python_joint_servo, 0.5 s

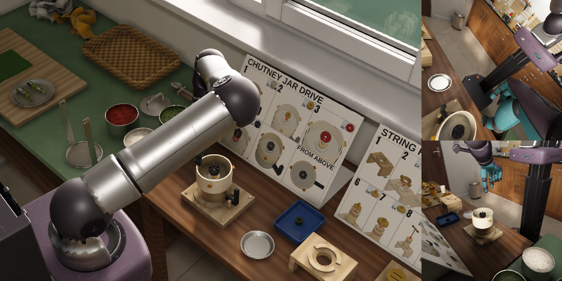R joints 8 72 58 78 133 -99 24, 467 150 238, 0 0 -100, -85 -53 0, 27, tips 15 18 125, 15 76 126, 7 44 75, -10 41 66, -22 39 60. Torso joints 819. Base. Camera -172 -655 1313, 45 55 -71, 77 -64 0
arm.servo_j([0.147, 1.250, 1.018, 1.370, 2.315, -1.720, 0.422])
arm.gripper.move(0.027)
arm.move_thumb(0.015, 0.018, 0.125)
arm.move_index(0.015, 0.076, 0.126)
arm.move_middle(0.007, 0.044, 0.075)
arm.move_ring(-0.010, 0.041, 0.066)
arm.move_little(-0.022, 0.039, 0.060)
torso.move(0.819)
base.move(0.000, 0.000, 0.000)

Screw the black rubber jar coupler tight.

finish()
